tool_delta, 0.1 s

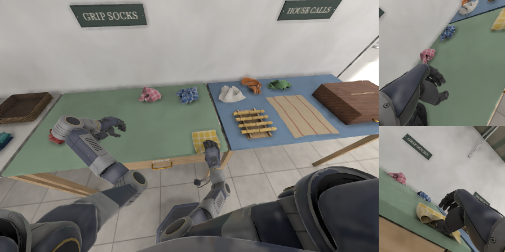R 93 652 352, -13 56 82, -9 -83 55, 35, tips 15 22 124, 21 72 125, 4 72 125, -13 71 122, -28 76 110. L -363 549 384, 3 100 8, -36 9 -93, 21, tips 15 -29 124, 21 -65 125, 4 -65 125, -13 -65 122, -27 -68 109. Base. Camera 1493, 0 79 61, 100 0 0

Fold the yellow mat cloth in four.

R500497500500500500493t500503500i500495500m500495500r500495500l500496500 L500500500500500500501t500500500i500500500m500500501r500500500l500500500 B500500500
